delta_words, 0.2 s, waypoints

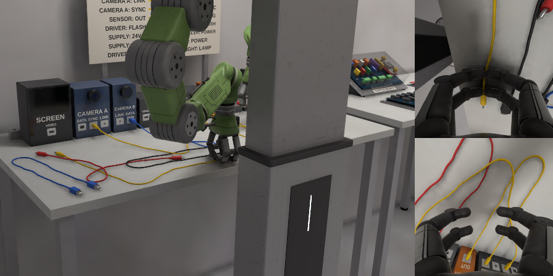R 173 476 1873, -1 100 0, -48 0 -88, 40, tips 18 -28 131, 18 28 130, -18 28 131, -18 -28 131. L 61 551 1503, 0 100 1, -51 -1 86, 0, tips 18 9 131, 18 -5 131, -18 -9 130, -18 9 130. Base. Camera 551, 1 30 95, 100 -2 0

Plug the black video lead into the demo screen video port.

R right 0 open 1t500500500i500500500m500500500r500500500 L right 0 open 33t500518500i500477499m500481500r500519500 B500500500
